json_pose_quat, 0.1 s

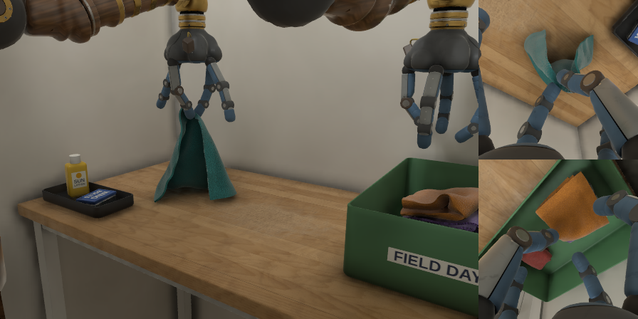R 642 -410 207, 0 0 -100, -7 -100 0, 37, tips 0 -12 179, 73 0 179, 0 44 179, -91 0 179. L 560 90 222, 0 1 -100, -98 20 0, 3, tips 0 11 180, 116 0 177, -4 -12 179, -129 0 171. Base. Camera -181 -481 339, 83 50 -25, 52 -86 0
{"right": {"position": [0.642, -0.410, 0.207], "rotation": [0.002, -0.999, 0.034, 0.000], "gripper": 0.037, "thumb": [0.000, -0.012, 0.179], "index": [0.073, 0.000, 0.179], "middle": [0.000, 0.044, 0.179], "ring": [-0.091, 0.000, 0.179]}, "left": {"position": [0.560, 0.090, 0.222], "rotation": [0.005, -0.631, 0.776, 0.003], "gripper": 0.003, "thumb": [0.000, 0.011, 0.180], "index": [0.116, 0.000, 0.177], "middle": [-0.004, -0.012, 0.179], "ring": [-0.129, 0.000, 0.171]}, "base": [0.000, 0.000, 0.000]}

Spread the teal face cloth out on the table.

{"left": {"position": [0.558, 0.090, 0.222], "rotation": [0.003, -0.629, 0.777, 0.003], "gripper": 0.000, "thumb": [0.000, 0.000, 0.175], "index": [0.115, 0.000, 0.177], "middle": [0.000, 0.000, 0.173]}}
